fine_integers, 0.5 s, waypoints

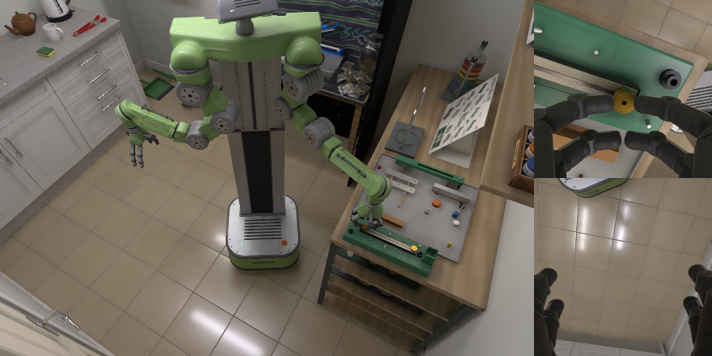R 22 -514 143, 0 0 -100, 95 -31 0, 126, tips 18 -74 147, 18 74 147, -18 74 147, -18 -74 147. L 402 445 79, 1 0 -100, -21 -98 0, 16, tips 18 17 130, 18 -16 130, -18 -9 127, -18 10 127. Base. Camera 1136 77 1341, -62 -2 -79, 2 100 -4
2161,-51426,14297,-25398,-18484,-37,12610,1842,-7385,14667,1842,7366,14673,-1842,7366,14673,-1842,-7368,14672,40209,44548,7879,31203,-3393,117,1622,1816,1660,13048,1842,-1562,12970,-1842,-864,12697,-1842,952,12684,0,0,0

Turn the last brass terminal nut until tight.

2159,-51419,14298,-25408,-18492,-30,12610,1842,-7381,14669,1842,7362,14675,-1842,7362,14675,-1842,-7362,14675,41587,45944,7871,23853,-20515,90,84,1812,530,12559,1842,-173,12390,-1842,-303,12456,-1842,321,12447,5,-5,1
